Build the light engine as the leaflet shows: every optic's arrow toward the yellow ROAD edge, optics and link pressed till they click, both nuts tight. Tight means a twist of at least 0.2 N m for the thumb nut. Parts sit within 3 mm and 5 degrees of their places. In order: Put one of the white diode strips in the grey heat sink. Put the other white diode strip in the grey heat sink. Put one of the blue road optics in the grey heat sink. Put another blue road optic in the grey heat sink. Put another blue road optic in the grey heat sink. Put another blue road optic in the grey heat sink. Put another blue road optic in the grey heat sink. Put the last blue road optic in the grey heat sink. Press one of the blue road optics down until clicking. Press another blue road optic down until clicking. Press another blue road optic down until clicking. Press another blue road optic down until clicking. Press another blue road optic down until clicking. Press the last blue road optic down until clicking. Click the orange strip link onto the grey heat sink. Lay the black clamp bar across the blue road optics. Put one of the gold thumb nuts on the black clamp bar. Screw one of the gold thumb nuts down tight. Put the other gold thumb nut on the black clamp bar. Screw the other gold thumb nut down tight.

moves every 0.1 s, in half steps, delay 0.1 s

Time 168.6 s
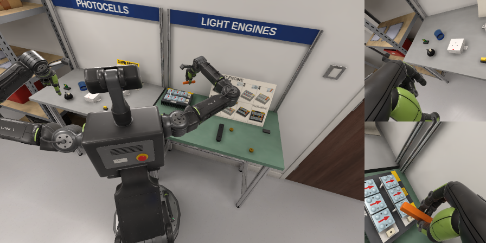C545 R521669515500600501468499595009t515537624i524561625m506562624r490543556l478542551e567632427 L349637434500600500553500415036t515488624i515418625m506457574r490460566l478461559e318619357

R502550510500438500500
R502550510500436500500
R505550509500436500500
R503550508500436500500
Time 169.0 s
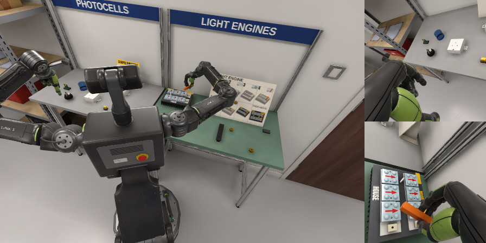C545 R522682518499600500425500566009t515537624i524561625m506562624r490543556l478542551e563637433 L349637435500600500553500415036t515488624i515418625m506457574r490460566l478461559e318619357

R503550508500438500500
R501548507500444500500e452520551
R501542507501454498500e451512549
R501522503501472498500
